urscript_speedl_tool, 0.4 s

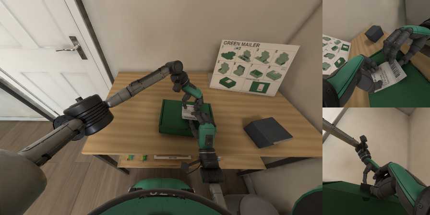R 143 406 272, -22 32 92, 23 -90 36, 22, tips 16 27 124, 21 64 125, 5 65 125, -13 65 121, -28 67 109. L 149 423 345, 0 99 -11, -99 1 11, 33, tips 14 -23 124, 20 -72 125, 3 -70 124, -12 -73 121, -27 -75 109. Base. Head 1 45. Camera 518, 0 77 63, 100 0 0

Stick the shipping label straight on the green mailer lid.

speedl(in_tool([0.005, -0.010, -0.020, 0.00, 0.00, 0.00]), a=5) # right
rq_move(197) # right
set_thumb([-0.001, 0.005, 0.001]) # right
set_index([0.000, 0.000, 0.000]) # right
set_middle([0.000, 0.000, 0.000]) # right
set_ring([0.000, 0.000, 0.000]) # right
set_little([0.000, 0.000, 0.000]) # right
speedl(in_tool([0.001, 0.000, 0.005, 0.00, 0.00, 0.00]), a=5) # left
rq_move(153) # left
set_thumb([0.003, 0.003, 0.003]) # left
set_index([0.001, 0.000, 0.002]) # left
set_middle([0.002, -0.003, 0.001]) # left
set_ring([0.000, 0.000, 0.000]) # left
set_little([0.000, 0.000, 0.000]) # left
set_base([0.000, 0.000, 0.000])
set_head([0.00, 0.00])
